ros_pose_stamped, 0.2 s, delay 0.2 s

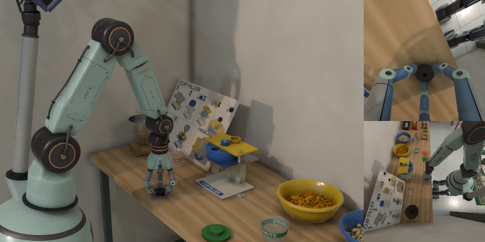R 319 26 779, -1 0 -100, -56 83 0, 36, tips 0 -25 147, 23 14 147, -23 13 147. Base. Camera -334 -1313 1584, 46 82 -34, 87 -49 -1
pose: {position: {x: 0.3194, y: 0.0255, z: 0.7793}, orientation: {x: 0.292, y: -0.956, z: 0.000, w: 0.005}}
gripper: {position: 0.0362}
thumb: {thumb_x: 0.0000, thumb_y: -0.0255, thumb_z: 0.1467}
index: {index_x: 0.0230, index_y: 0.0136, index_z: 0.1465}
middle: {middle_x: -0.0226, middle_y: 0.0130, middle_z: 0.1467}
base: {forward: 0.0000, left: 0.0000, turn_left: 0.000}

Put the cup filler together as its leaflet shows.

pose: {position: {x: 0.3195, y: 0.0255, z: 0.7840}, orientation: {x: 0.292, y: -0.956, z: 0.000, w: 0.005}}
gripper: {position: 0.0187}
thumb: {thumb_x: 0.0000, thumb_y: -0.0139, thumb_z: 0.1422}
index: {index_x: 0.0091, index_y: 0.0056, index_z: 0.1398}
middle: {middle_x: -0.0088, middle_y: 0.0053, middle_z: 0.1399}
